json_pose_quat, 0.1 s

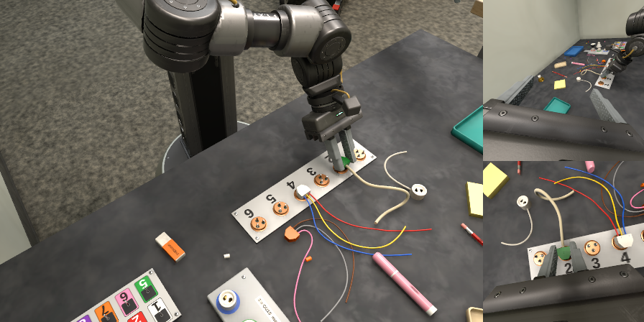R 548 92 34, 54 11 -83, 21 -98 0, 24. L 456 438 276, 75 -59 -29, -65 -62 -43, 110. Base. Camera 903 -281 625, -58 24 -78, 41 91 -3
{"right": {"position": [0.548, 0.092, 0.034], "rotation": [0.030, -0.952, -0.102, -0.286], "gripper": 0.024}, "left": {"position": [0.456, 0.438, 0.276], "rotation": [0.060, 0.678, -0.429, 0.594], "gripper": 0.110}, "base": [0.000, 0.000, 0.000]}

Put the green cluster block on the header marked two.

{"right": {"position": [0.550, 0.092, 0.021], "rotation": [0.030, -0.953, -0.102, -0.283], "gripper": 0.000}, "left": {"position": [0.457, 0.438, 0.275]}}
